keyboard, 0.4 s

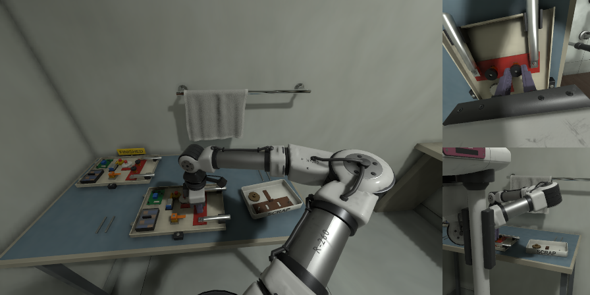R -80 485 330, 0 100 0, 14 0 -99, 22. Base. Camera 519, 0 56 83, 100 0 0

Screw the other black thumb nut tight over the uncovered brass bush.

> r1 s1 z12
